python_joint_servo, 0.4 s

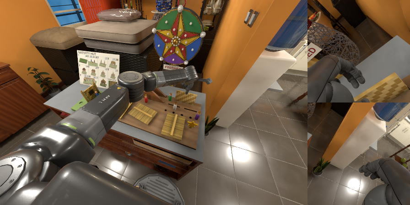R joints 7 117 24 108 -76 77 -143, 383 -398 461, 0 0 -100, 98 -17 0, 96, tips 15 -12 123, 21 106 124, 4 106 125, -13 107 122, -28 104 102. L joints 85 3 -93 48 56 -57 56, 677 -5 135, 5 0 -100, -100 3 -5, 26, tips 15 -26 124, 24 -68 125, 7 -67 125, -10 -40 66, -21 -39 60. Torso joints 337. Base. Head 20 46. Camera 74 25 609, 64 24 -73, 34 -94 -1
right.servo_j([0.124, 2.047, 0.412, 1.880, -1.319, 1.347, -2.498])
right.gripper.move(0.096)
right.move_thumb(0.015, -0.012, 0.123)
right.move_index(0.021, 0.106, 0.124)
right.move_middle(0.004, 0.106, 0.125)
right.move_ring(-0.013, 0.107, 0.122)
right.move_little(-0.028, 0.104, 0.102)
left.servo_j([1.479, 0.044, -1.630, 0.844, 0.971, -0.998, 0.980])
left.gripper.move(0.026)
left.move_thumb(0.015, -0.026, 0.124)
left.move_index(0.024, -0.068, 0.125)
left.move_middle(0.007, -0.067, 0.125)
left.move_ring(-0.010, -0.040, 0.066)
left.move_little(-0.021, -0.039, 0.060)
torso.move(0.337)
base.move(0.000, 0.000, 0.000)
head.move(0.349, 0.804)

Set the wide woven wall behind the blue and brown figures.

left.servo_j([1.459, 0.035, -1.634, 0.828, 0.956, -0.982, 0.986])
left.gripper.move(0.027)
left.move_little(-0.021, -0.039, 0.059)
head.move(0.348, 0.803)
